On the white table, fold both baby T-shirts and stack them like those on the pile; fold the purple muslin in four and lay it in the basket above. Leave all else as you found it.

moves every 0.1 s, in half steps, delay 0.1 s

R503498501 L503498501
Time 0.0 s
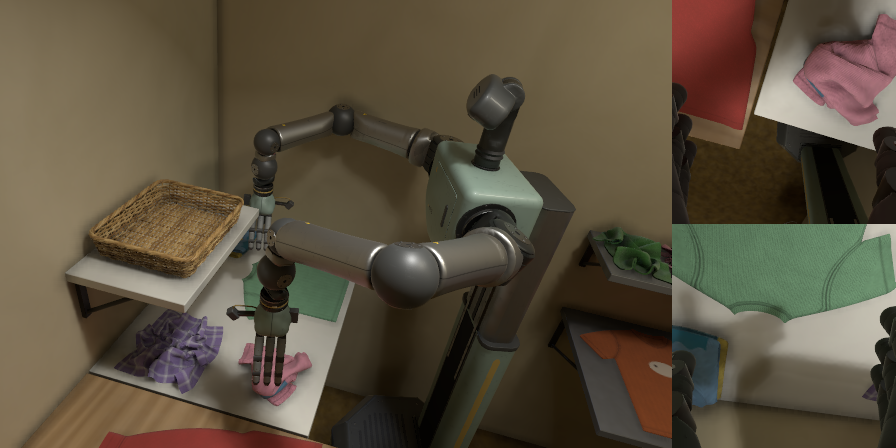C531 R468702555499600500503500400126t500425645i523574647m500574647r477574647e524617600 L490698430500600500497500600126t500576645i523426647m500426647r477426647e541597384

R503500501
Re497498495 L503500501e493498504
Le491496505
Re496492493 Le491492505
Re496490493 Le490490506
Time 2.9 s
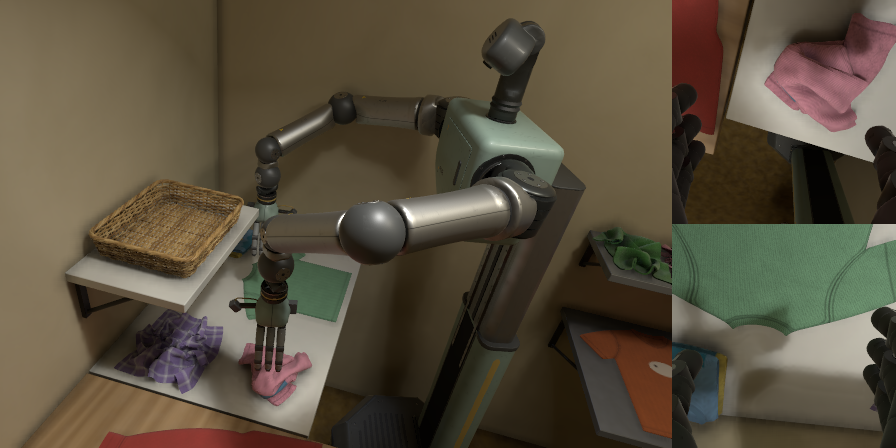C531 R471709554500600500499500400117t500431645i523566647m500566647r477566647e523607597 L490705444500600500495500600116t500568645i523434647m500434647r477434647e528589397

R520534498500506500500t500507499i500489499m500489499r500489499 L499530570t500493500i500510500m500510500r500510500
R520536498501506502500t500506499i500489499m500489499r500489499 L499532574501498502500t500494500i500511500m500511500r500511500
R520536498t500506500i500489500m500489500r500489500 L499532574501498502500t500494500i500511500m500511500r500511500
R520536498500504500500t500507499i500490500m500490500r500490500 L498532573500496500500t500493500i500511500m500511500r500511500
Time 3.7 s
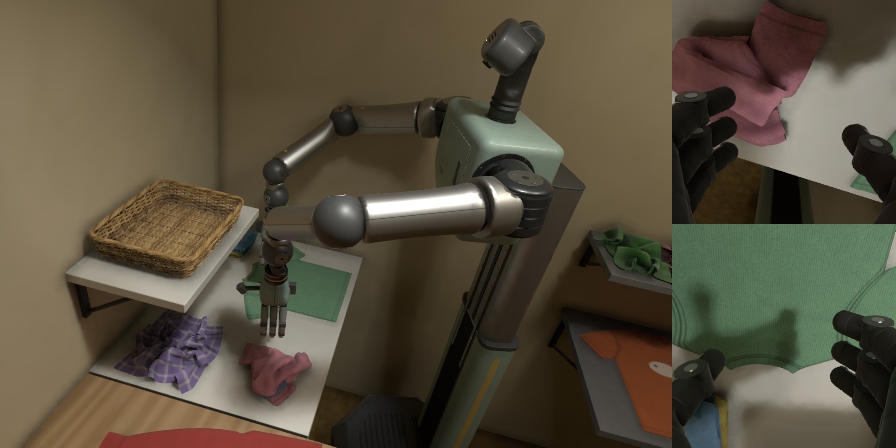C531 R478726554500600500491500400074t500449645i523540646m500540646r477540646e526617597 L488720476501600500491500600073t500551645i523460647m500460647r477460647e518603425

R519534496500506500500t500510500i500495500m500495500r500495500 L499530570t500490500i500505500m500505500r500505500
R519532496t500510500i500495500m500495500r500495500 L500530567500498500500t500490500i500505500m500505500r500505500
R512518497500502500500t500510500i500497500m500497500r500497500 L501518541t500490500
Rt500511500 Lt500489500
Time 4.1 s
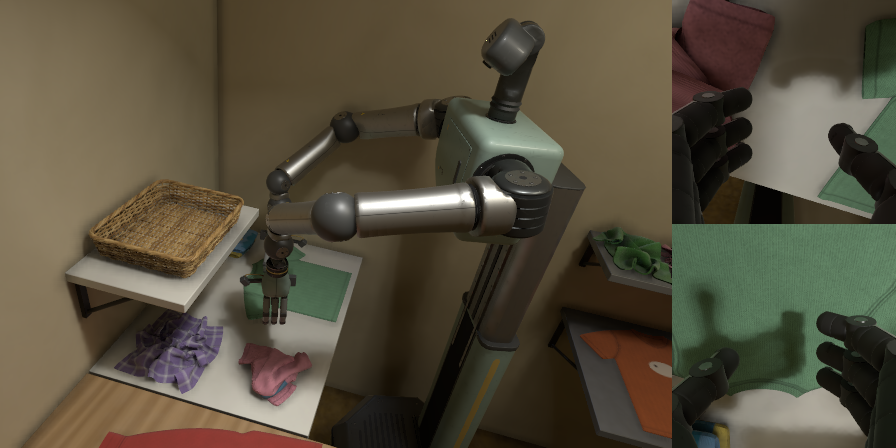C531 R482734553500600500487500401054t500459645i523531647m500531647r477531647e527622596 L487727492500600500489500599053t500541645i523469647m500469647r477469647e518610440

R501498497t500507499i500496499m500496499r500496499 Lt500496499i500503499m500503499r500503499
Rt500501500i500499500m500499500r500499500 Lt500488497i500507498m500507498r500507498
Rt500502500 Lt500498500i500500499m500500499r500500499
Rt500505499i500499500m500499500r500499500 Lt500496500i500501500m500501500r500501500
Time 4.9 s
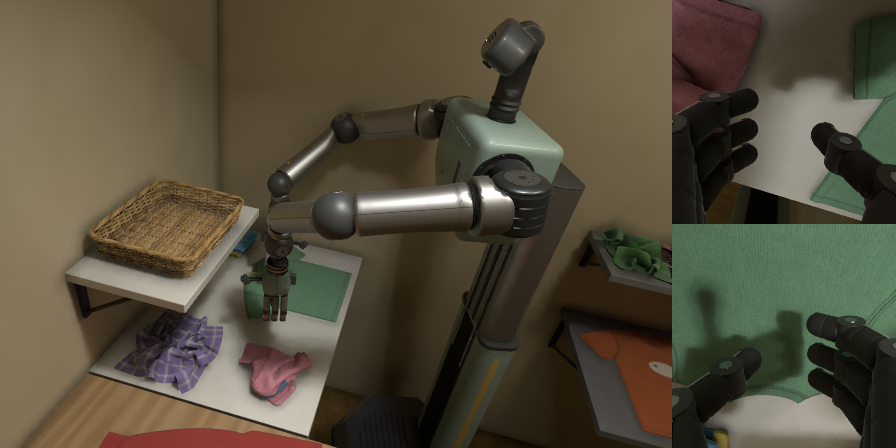C531 R482735554500600500486500401031t500475643i523524646m500524646r477524646e527622596 L487727494500600500489500599038t500529645i523473646m500473646r477473646e518611442

R503496498 Li500499500m500499500r500499500
hold
Re503512498
Re512528500
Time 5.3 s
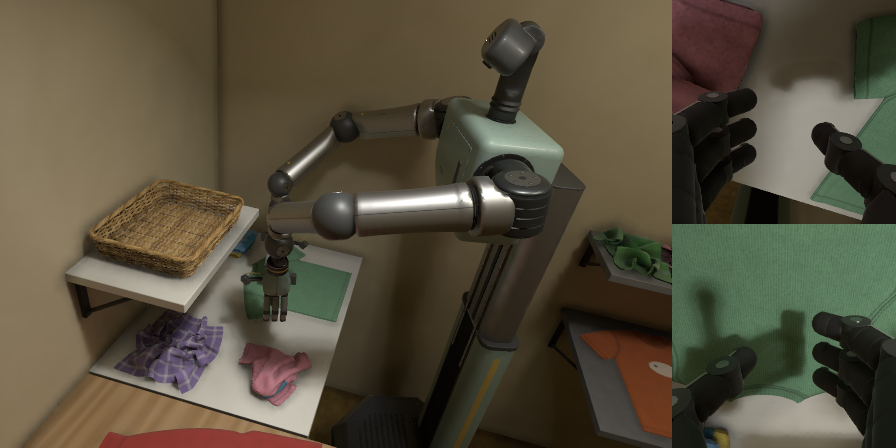C531 R482735553500600500486500401040t500471645i523528647m500528647r477528647e527621596 L487727493500600500489500599039t500529645i523472647m500472647r477472647e518611442

Re516536500
R503498498e521540500
Re521542497
Re520542495
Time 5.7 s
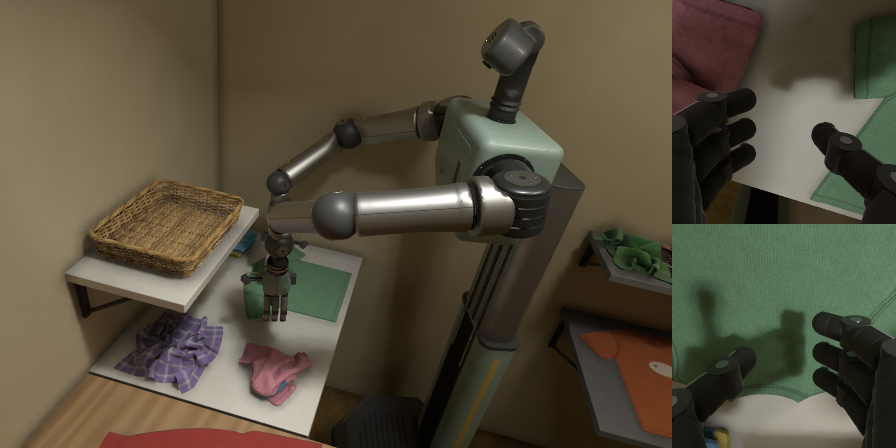C531 R482734553500600500486500401040t500471645i523528647m500528647r477528647e531628597 L487727493500600500489500599040t500529645i523472647m500472647r477472647e518611442

Re519538493
Re519538489
Re520538486
R503500498e519538485
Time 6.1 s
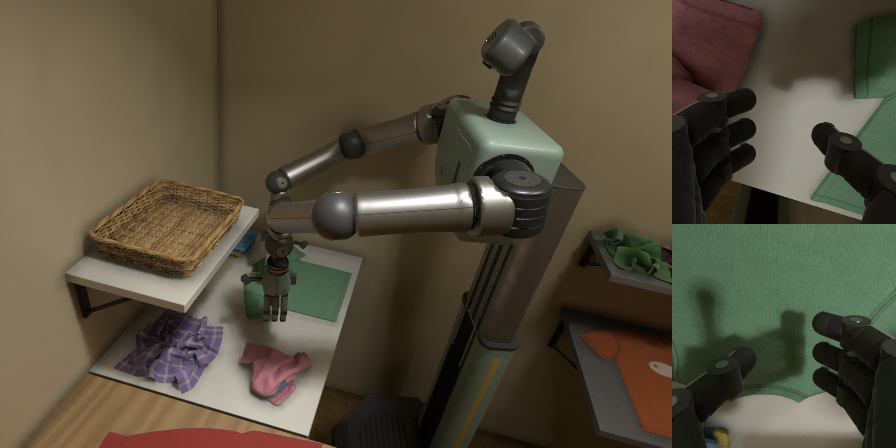C531 R482734553500600500486500401040t500471645i523528647m500528647r477528647e536636597 L487727493500600500489500599040t500529645i523472647m500472647r477472647e518611442

Re518538483
R502498496e520536482
Re518534478
Re517532477
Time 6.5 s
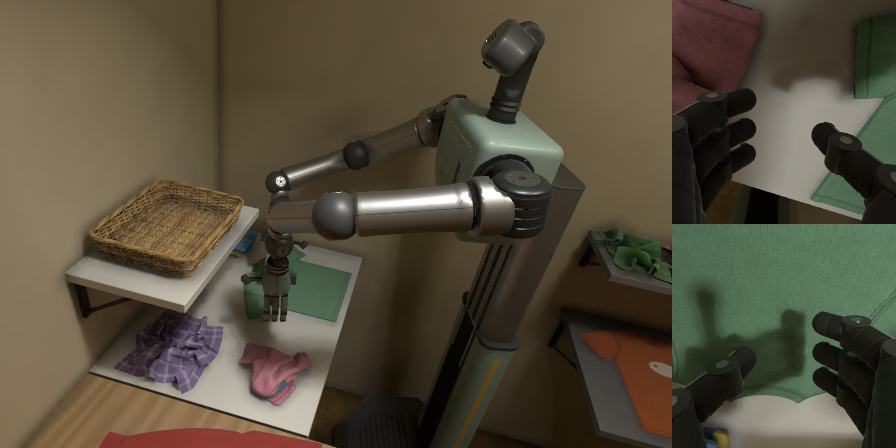C531 R482735553500600500486500401040t500471645i523528647m500528647r477528647e540645594 L487727493500600500489500599040t500529645i523472647m500472647r477472647e518611442

R503498498e517532474
Re513524479
hold
R502498499
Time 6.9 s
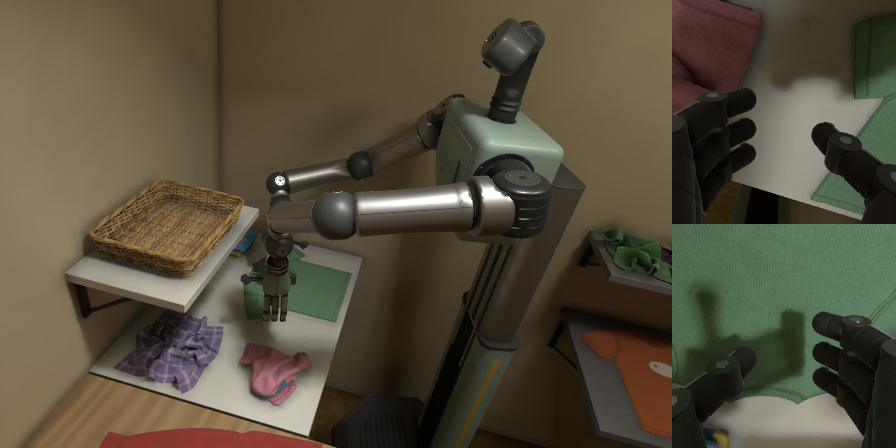C531 R482735553500600500486500401040t500471645i523528647m500528647r477528647e545651590 L487727493500600500489500599040t500529645i523472647m500472647r477472647e518611442

hold
hold
hold
Le504518495
L503498498e509538488
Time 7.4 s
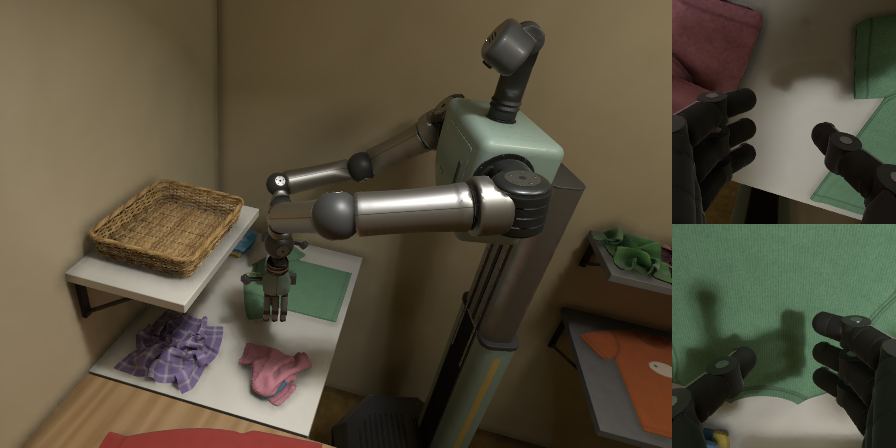C531 R482735553500600500486500401040t500471645i523528647m500528647r477528647e545652590 L487727493500600500489500599040t500529645i523472647m500472647r477472647e518611442

Le513550486
L503500498e515550487
Le517548490
Le518546494
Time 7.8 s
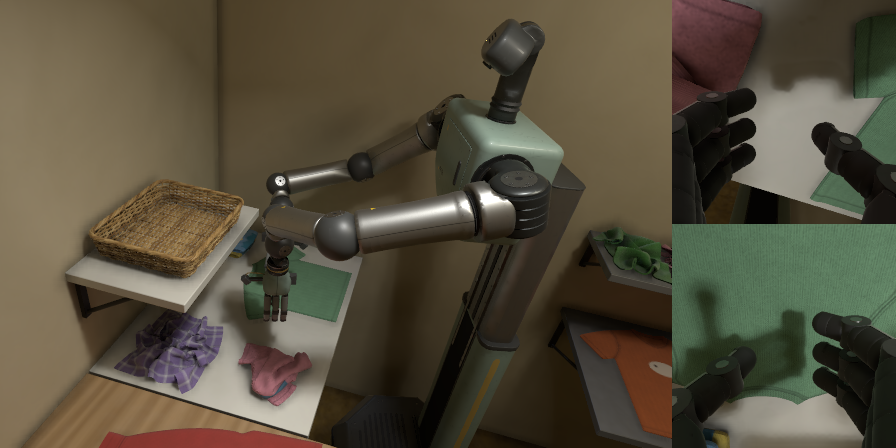C531 R482735553500600500486500401040t500471645i523528647m500528647r477528647e545652590 L487727494500600500489500599040t500529645i523472647m500472647r477472647e520620438

L503498498e519546496
Le521546497
L503500498e522544501
Le522542506
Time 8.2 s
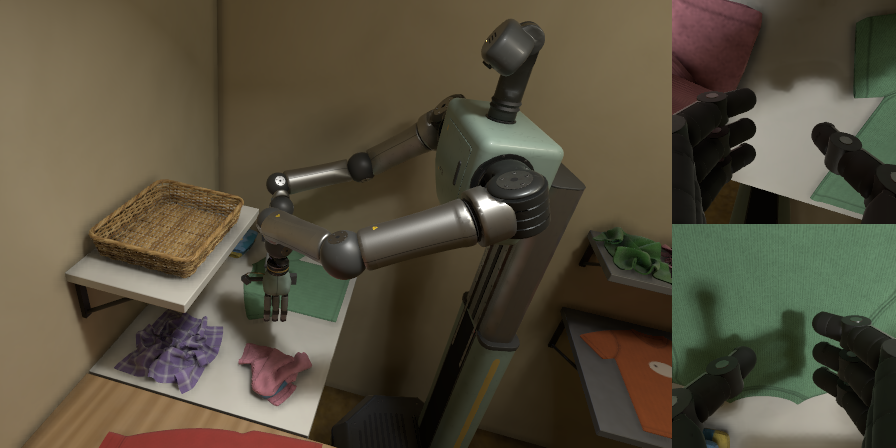C531 R482735553500600500486500401040t500471645i523528647m500528647r477528647e545652590 L487727493500600500488500599040t500529645i523472647m500472647r477472647e524630436

Le523540508
Le524540509
L504498500e524538514
L506500499500500500500e519530512
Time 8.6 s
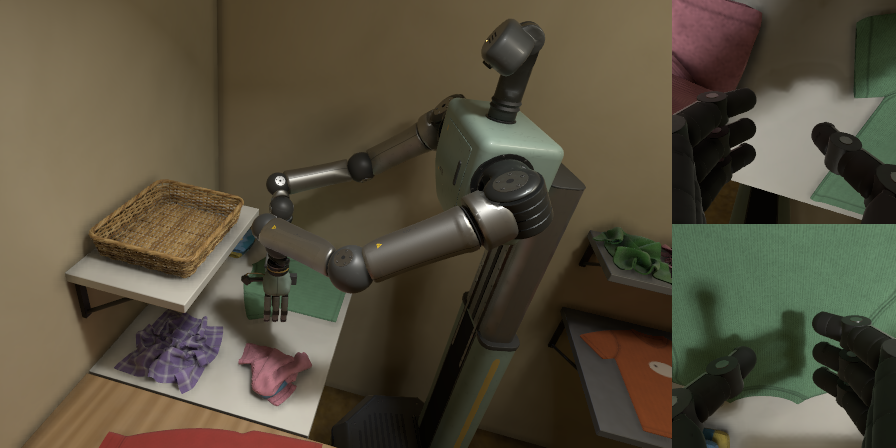C531 R482735553500600500486500401040t500471645i523528647m500528647r477528647e545652590 L487727493500600500488500599040t500529645i523472647m500472647r477472647e529639437

Le509514508
L502498499
hold
hold
hold
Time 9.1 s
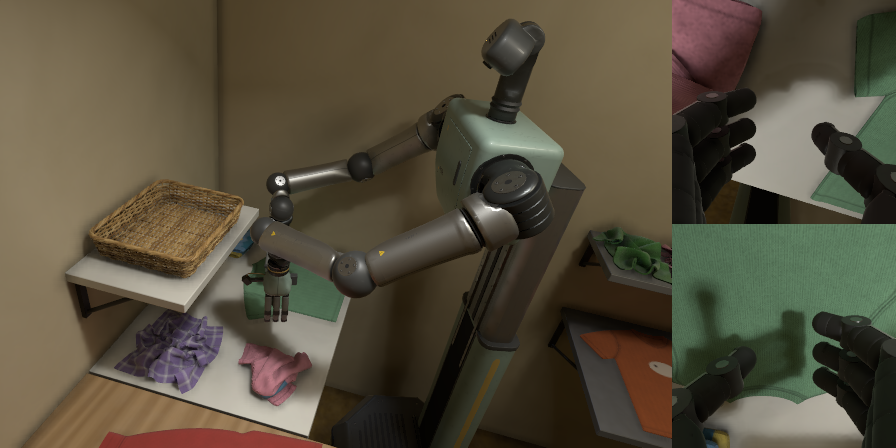C531 R482735553500600500486500401040t500471645i523528647m500528647r477528647e545652590 L487727493500600499488501599040t500529645i523472647m500472647r477472647e532643438

hold
R503498498 L505498497 B501501498
R504498495 L507498496 B502502497
R504498495500498500500 L509498495500498500500 B503503495
R505498493500496500500 L509498492502496499500 B504504493
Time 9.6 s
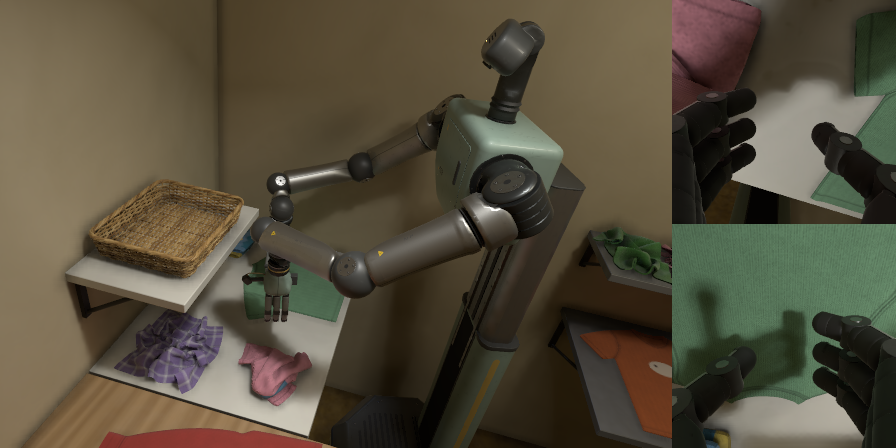C531 R482735553500600500486500401040t500471645i523528647m500528647r477528647e545652590 L488727493500600499489501599040t500529645i523472647m500472647r477472647e532643438

R505498493500496500500 L512498493502496499500 B505505491
R507498492500496500500 L514498492500496500500 B506506490
R507496492500496500500 L516498491498496501500 B506507489
R508498491500494500500 L517498490500494500500 B507508488
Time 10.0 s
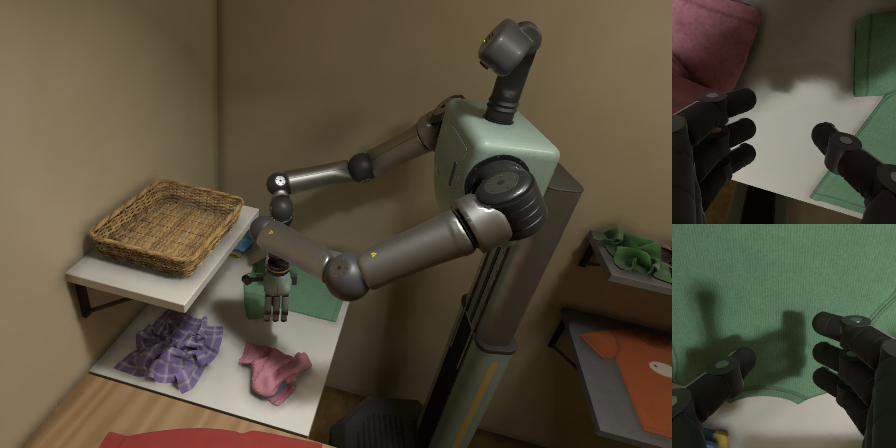C531 R482735554500600500486500401040t500471645i523528647m500528647r477528647e545652589 L487727494500600500488500599040t500529645i523472647m500472647r477472647e528643435

R508498491500494500500 L520498491500494500500 B508509486
R507498489500494500500 L519498489500494500500 B509510485
R507498489500494500500 L520498491500494500500 B509510484
R509498488500494500500 L522498490500494500500 B510510483
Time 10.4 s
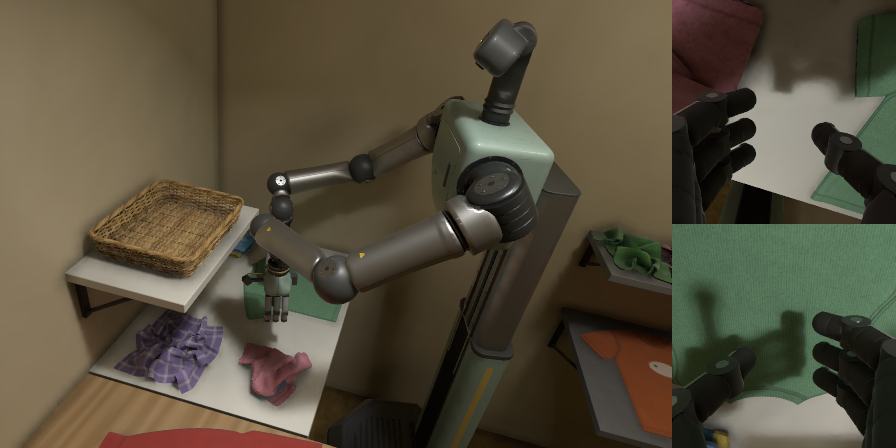C531 R482735553500600500486500401040t500471645i523528647m500528647r477528647e546652588 L488727493500600500488500599040t500529645i523472647m500472647r477472647e522642432

R509498488500492500500 L524498489500494500500 B511511482
R509498488500492500500e494494501 L524498489500492500500 B511512481
R508496486500492500500e494492501 L525500488500492500500 B511512480
R509496488500492500500e496496500 L525498488500492500500 B511512480
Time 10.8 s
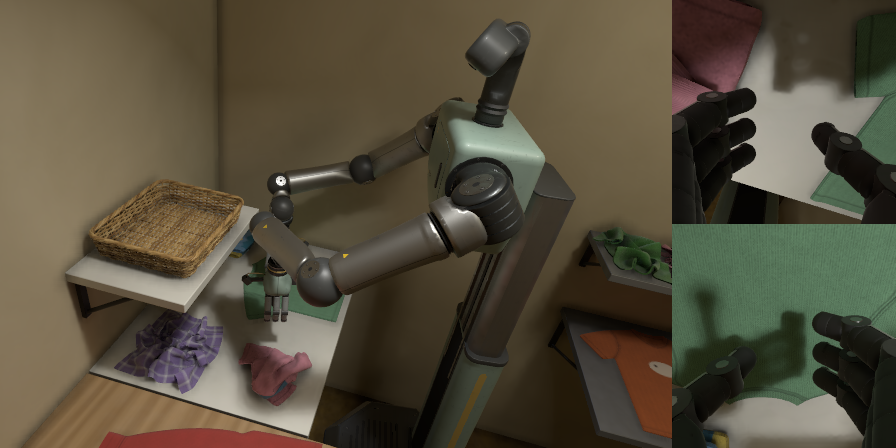C531 R482735554500600500486500401040t500471645i523528647m500528647r477528647e546652587 L488727494500600500488500599040t500529645i523472647m500472647r477472647e514642428

R511498487500492500500e497498499 L526498489500492500500 B512512481
R511498487500494500500e497498499 L525498488500492500500 B512512480
R508498486500494500500e495496499 L525500488500492500500 B512512480
R509498488500492500500 L524500489500492500500 B511512481
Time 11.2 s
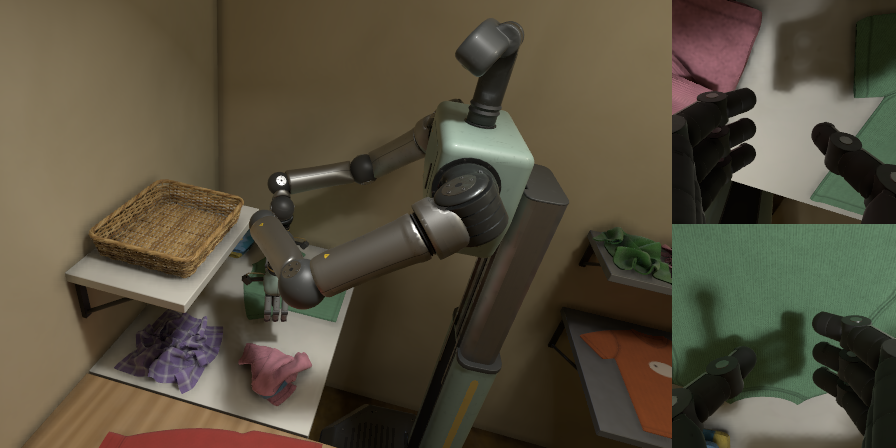C531 R483735554500600500485500401040t500471645i523528647m500528647r477528647e547652587 L488727494500600500488500599040t500529645i523472647m500472647r477472647e505642425

R509496488500492500500 L525498488500492500500 B511512481
R509498488500492500500 L525498488500494500500 B511511481
R509498488500492500500 L525498490500494500500 B511511482
R510498490500494500500e496496500 L523498491500494500500 B510511483
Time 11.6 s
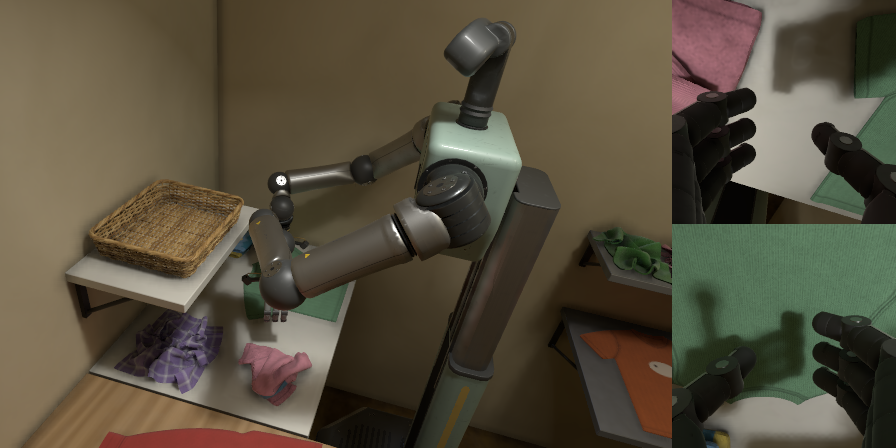C531 R483735554500600500486500401040t500471645i523528647m500528647r477528647e547652586 L488727494500600500489500599040t500529645i523472647m500472647r477472647e496642424

R507498489500494500500e495494503 L520498491500494500500 B509510483
R506498490501494502500e496496500 L519500489500494500500 B509509484
R508498491500494500500e497498499 L518498492500494500500 B508509486
R507498492500494500500 L518498494500494500500 B508508487
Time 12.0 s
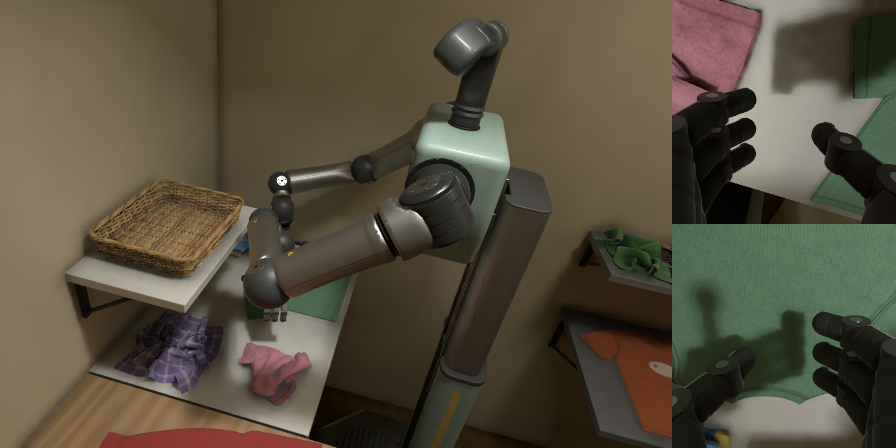C531 R483735554500600500485500401040t500471645i523528647m500528647r477528647e548651585 L488727494500600500489500599040t500529645i523472647m500472647r477472647e488642423

R507498492 L517498493500496500500 B507507488
R507498492500496500500 L514500492500496500500 B506506490
R506498494500496500500 L510500494500496500500 B505505492
R504498495 L511498496 B504504493
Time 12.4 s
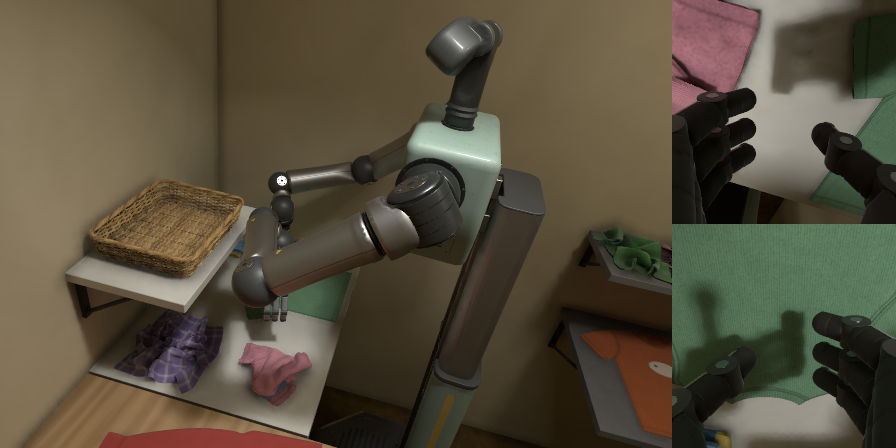C531 R483735554500600500486500401040t500471645i523528647m500528647r477528647e548652585 L488727494500600500488500599040t500529645i523472647m500472647r477472647e483642424

R505498497500498500500 L510498497500498500500 B503504495
R503498498 B502503496
R502498496 L503498498
hold
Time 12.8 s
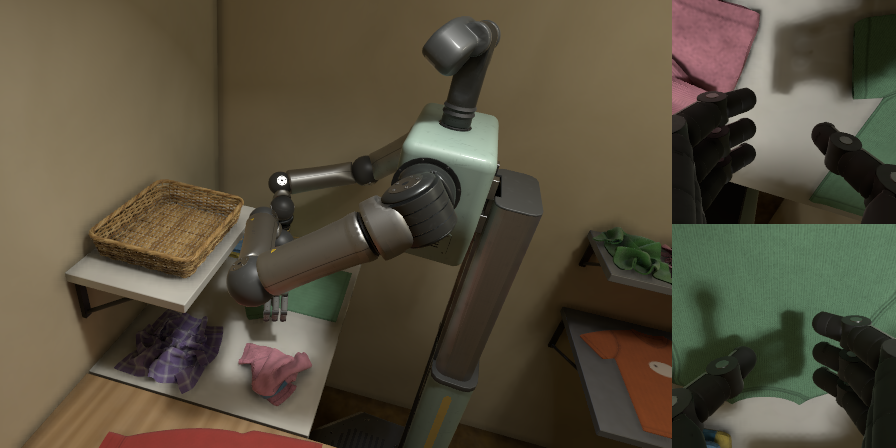C531 R483735554500600500485500401040t500471645i523528647m500528647r477528647e548652584 L487727494500600500489500599040t500529645i523472647m500472647r477472647e480642424

R502498499
hold
hold
hold
R525504483t500502500i500498500m500498500r500498500e507498508 L499512514498498504500e497494527
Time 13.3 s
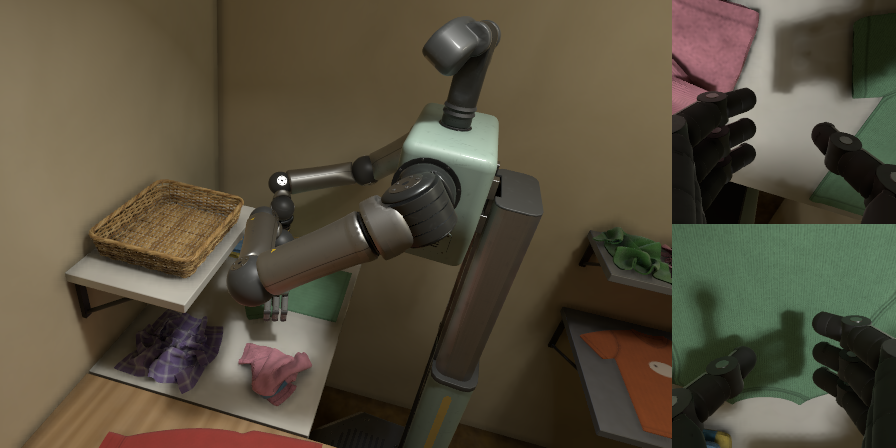C531 R483735554500600500485500401040t500471645i523528647m500528647r477528647e548652584 L488727494500600500489500599040t500529645i523472647m500472647r477472647e480642424

R546508469500502500500t500505500i500494500m500494500r500494500e515494519 L495526531495498507500e494486554
R558512464498504501500e516490523 L493530539493498508500e494484566
R556512465498504501500t500501500i500499500m500499500r500499500e513488523 L493530539493498508500e500484567
R558512464t500508498i500496499m500496499r500496499e509486520 L494530538493496508500e503484570
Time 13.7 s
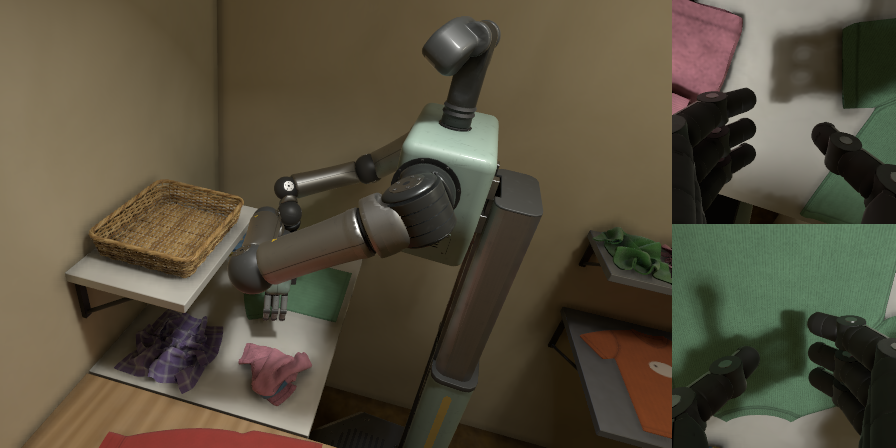C531 R490736549500600500484500401033t500474645i523524647m500524647r477524647e551651588 L486732499496600497488503599040t500529645i523472647m500472647r477472647e479640433

R557510463500502500500t500501500i500498500m500498500r500498500e504484519 L493530536495496507500e508486569
R557512463499504498500t500504499i500497499m500497499r500497499e500486516 L492530535495498507500e516496564
R557512463t500508498i500495499m500495499r500495499e505494509 L490530536495498507500
R554512462498502501500t500499501i500501500m500501500r500501500e514508501 L493522532
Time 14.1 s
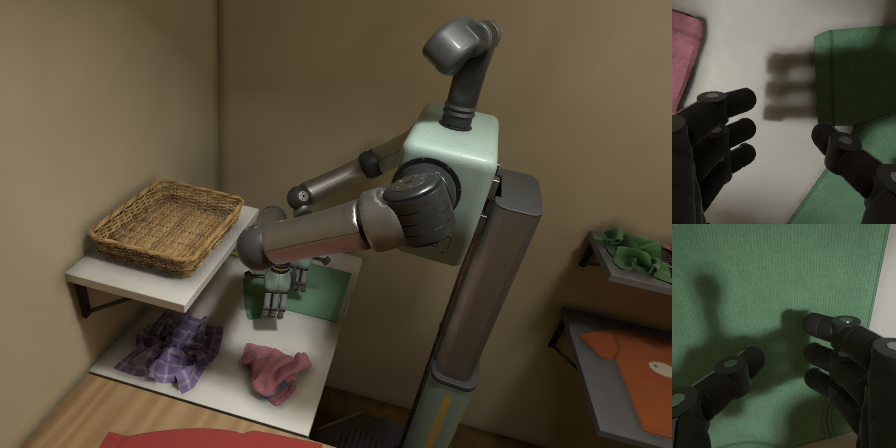C531 R502740541500600499482499402027t500477644i523522646m500522646r477522646e552648592 L484739508491599492485507599040t500529645i523472647m500472647r477472647e481638448

R557512463498504501500i500501501m500501501r500501501 L494514526
R557510463 L494510522
R556510461499502498500 L494510522
R554512462500502500500 L494510522
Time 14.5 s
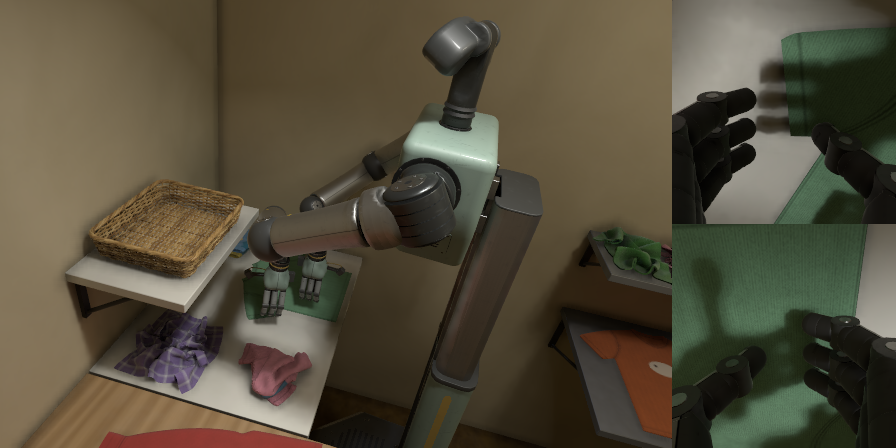C531 R514742534499600498479498402026t500477645i523522647m500522647r477522647e557650592 L482743514489599490484508598040t500529645i523472647m500472647r477472647e485639456

R555512464500504500500 L494510522
R557512463 L493508525
R553512465498502501500 L494508522
R534506476 L498504513
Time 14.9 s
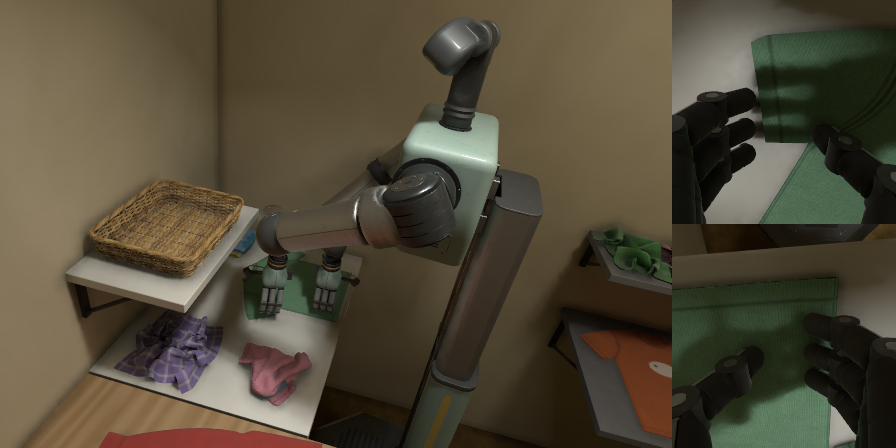C531 R526745526500600498477498403027t500477645i523522647m500522647r477522647e562654590 L480746520489599490485508598040t500529645i523472647m500472647r477472647e489639462

hold
hold
hold
hold
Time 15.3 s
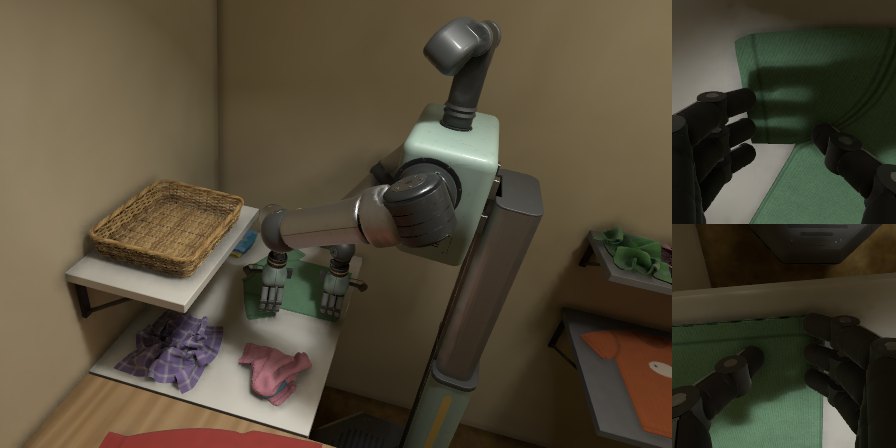C531 R530746523499600497477497403027t500477645i523522647m500522647r477522647e564656589 L480746522489599491485508599040t500529645i523472647m500472647r477472647e490639465

L502498499
R500506496 L503504501
R493516488 L502514503498500501500
R489516485 L500514504
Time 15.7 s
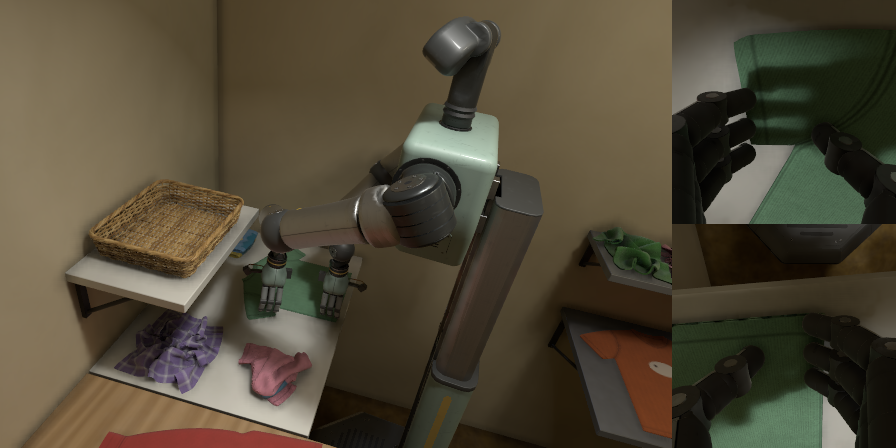C531 R530747523499600497477497403027t500477645i523522647m500522647r477522647e564656589 L480747522489599491484507599040t500529645i523472647m500472647r477472647e491639465

R495508491
hold
hold
R501500497 L502500499
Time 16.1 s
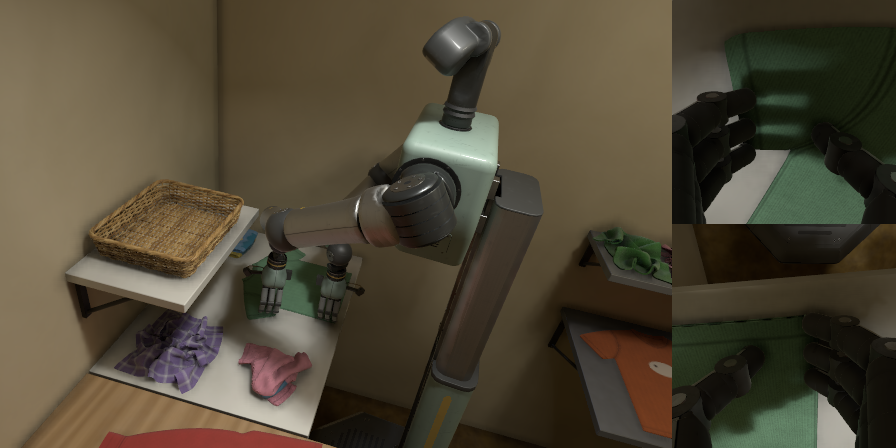C531 R529749521499600497477497403027t500477645i523522647m500522647r477522647e563657587 L480749523488599490484508598040t500529645i523472647m500472647r477472647e493639467

L502502499
R501502497 L502502496
Ri500501500 L500502496
L500504496
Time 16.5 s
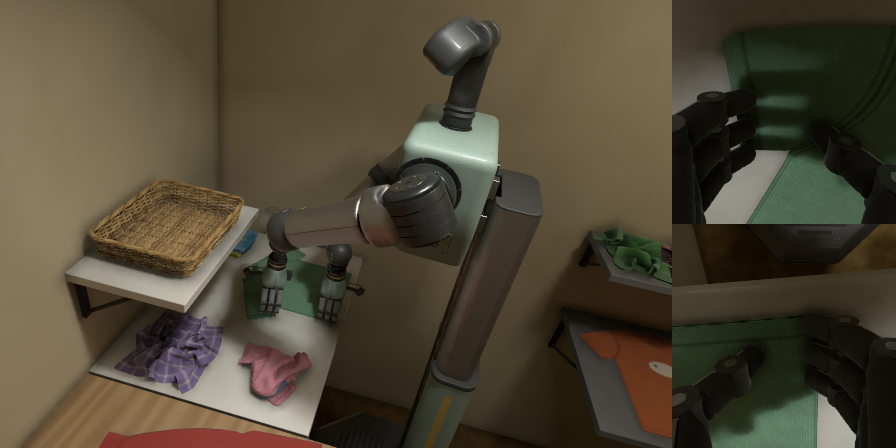C531 R529749521499600497477497403027t500476645i523521647m500522647r477522647e563657587 L480750523488599490484508598040t500529645i523472647m500472647r477472647e493640468

L501504497
R502504499r500501500 L501504497
Ri500501500 L500506496
L501504495
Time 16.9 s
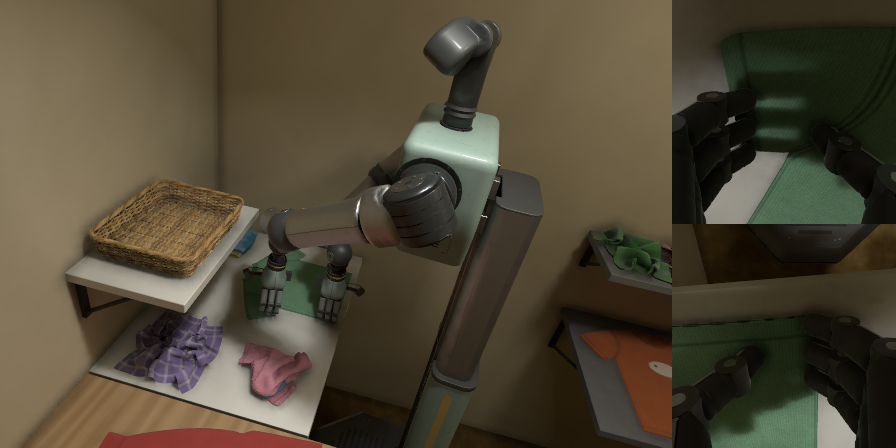C531 R529749521499600498477497403027t500476645i523522647m500522647r477522647e563657587 L480750523488599490485508598039t500529644i523472647m500472647r477472647e494640468

R501502497m500501500
Ri500501500 Lt500502501
Rr500501500
hold
Rt500499500 Lt500502501
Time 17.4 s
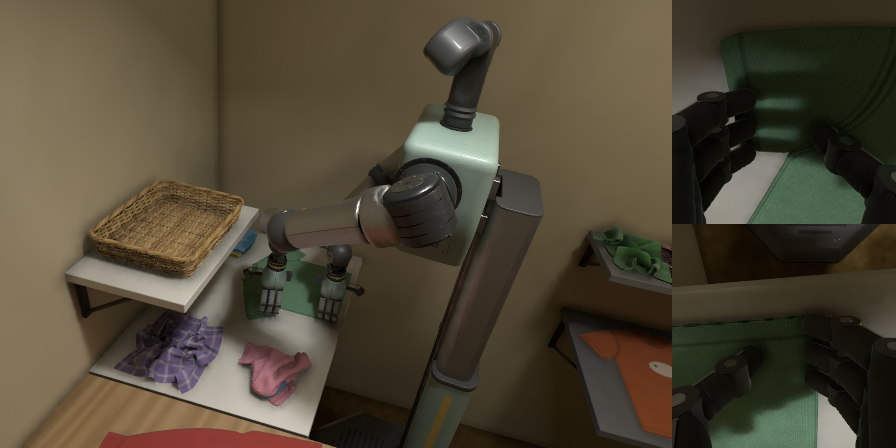C531 R529749521499600498477497403028t500476645i523522646m500522647r477522647e563657587 L480750523488599491485507599039t500529645i523472647m500472647r477472647e493640467

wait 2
Lt500500501i500501500m500501500r500501500
Rm500501499 Lt500496500i500505500m500505500r500505500
Rr500501500
Lt500496500i500505500m500505500r500505500
Lt500496500i500505500m500505500r500505500
Rm500500501 Lt500496500i500505500m500505500r500505500
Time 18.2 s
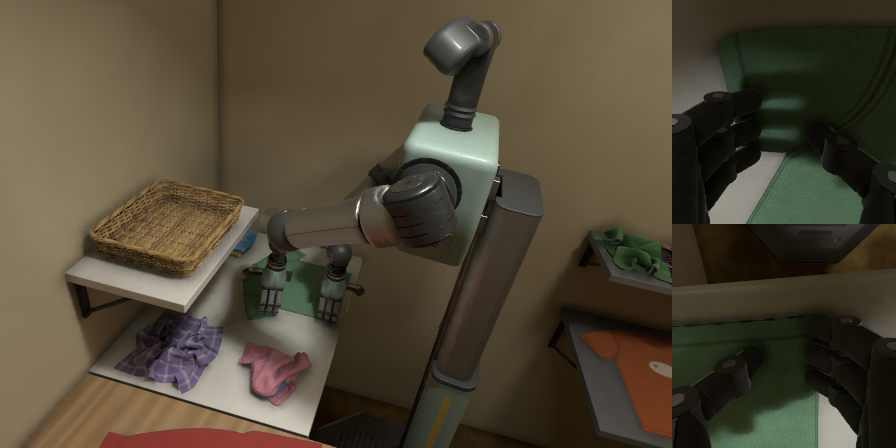C531 R529749521499600498477497403028t500476645i523522646m500522646r477522646e563657587 L480750523488599491485507599032t500526644i523477646m500477646r477476647e493640467

Li500505500m500505500r500505500
Lt500496501i500505500m500505500r500505500
Li500505500m500505500r500505500
L501504495t500496501i500505500m500505500r500505500
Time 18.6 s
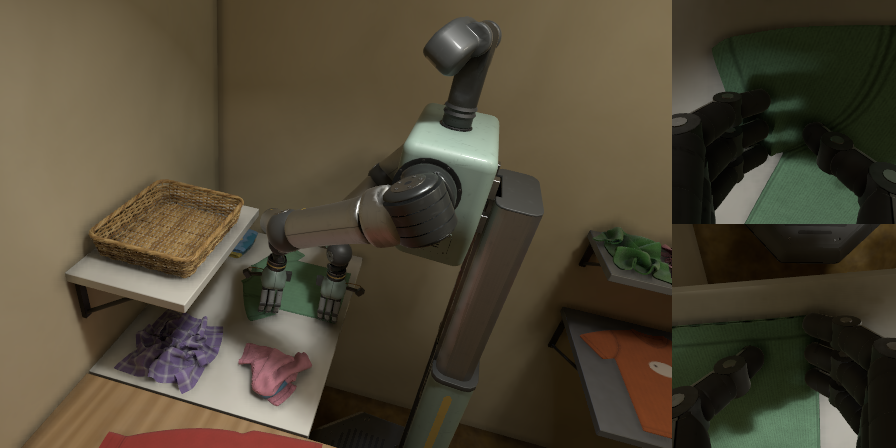C531 R529749521499600498477497403028t500476645i523522646m500522647r477522646e563657587 L480750523488599490485508598022t500522644i523482647m500482647r477482647e493640468

Lt500496500i500505500m500505500r500505500
Rm500499500 L501504495t500496500i500505500m500505500r500505500
Rt500500501 Lt500496500i500505500m500505500r500505500
Lt500496500i500505500m500505500r500505500
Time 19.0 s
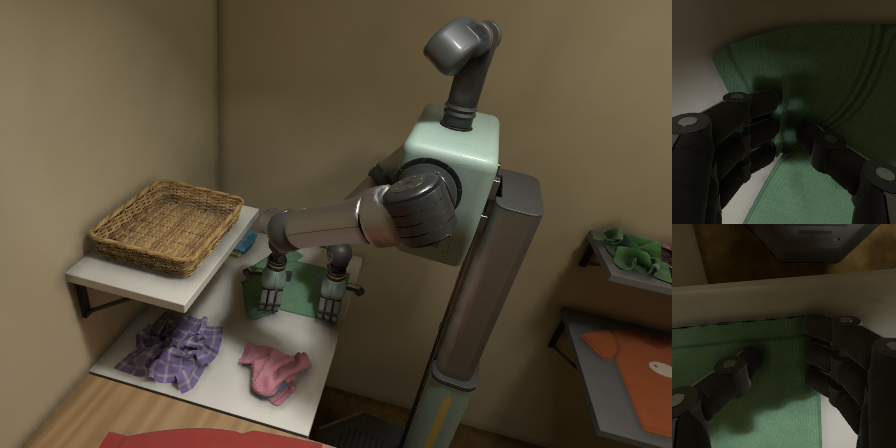C531 R529749521499600498477497403028t500476645i523522646m500522647r477522646e563657587 L480750523488599490485508598012t500518644i523488647m500488647r477488647e494640468

Ri500501501 Lt500496500i500505500m500505500r500505500
R502504499r500500501 Lt500496500i500505500m500505500r500505500
Rr500499500 Lt500496501i500505500m500506500
Lt500496501i500505500m500506500r500504501
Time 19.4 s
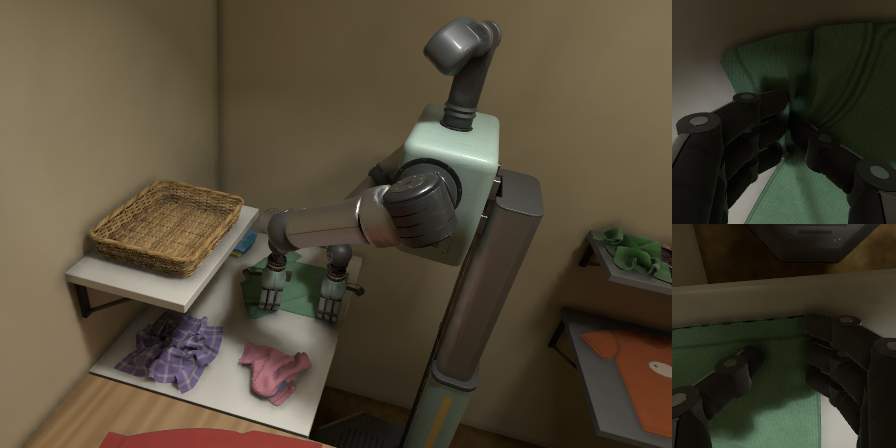C531 R529749521499600498477497403027t500476645i523522647m500522647r477522647e563657587 L480750523488599490485508598003t500514644i523493647m500493647r477493646e494640468

Lt500496501i500505500m500506500r500504501
Lt500495500r500505500
Rt500499500 Lt500495498i500503499m500506497r500502499
Lt500483492i500508496m500513494r500508496
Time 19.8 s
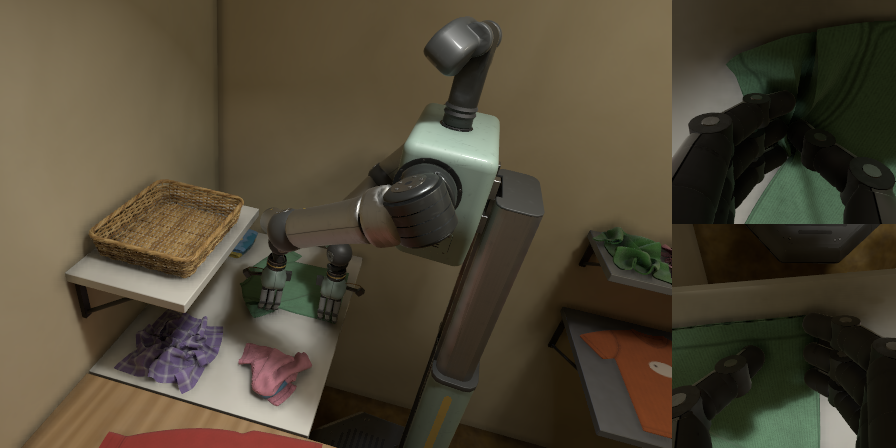C531 R529749521499600498477497403027t500477645i523522647m500522647r477522647e563657587 L480750523488599490485508598000t500512646i523499647m500495649r477497647e494640468

L501504495t500473485i500513493m500519491r500513494
Lt500470482i500514493m500521490r500514493
Lt500473483i500509495m500522489
Rr500501500 Lt500480487
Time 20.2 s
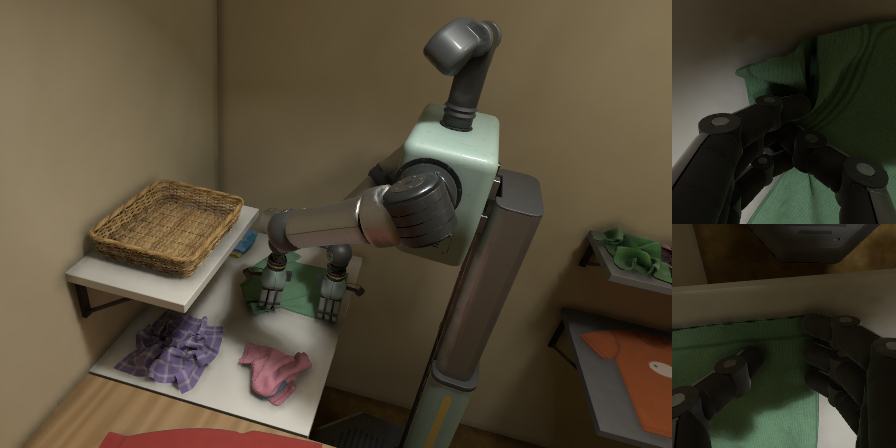C531 R529749521499600497477497403027t500476645i523522647m500522647r477522646e563657587 L480750523488599490485508598000t500502642i523510641m500494649r477506643e494640468

Ri500501500
L501504497r500501500
hold
Rt500499501 Lt500482488m500525488r500501500
